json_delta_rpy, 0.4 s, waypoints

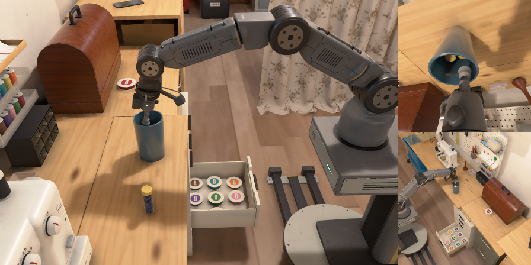R 717 20 885, 17 -3 -99, -1 100 -3, 40. Base. Camera 564 856 1470, 0 -80 -60, -100 1 -1

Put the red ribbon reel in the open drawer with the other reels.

{"arm": {"position": {"x": 34.5, "y": -11.5, "z": 35.9}, "rotation": {"roll": 0.3, "pitch": -9.3, "yaw": -0.5}}}
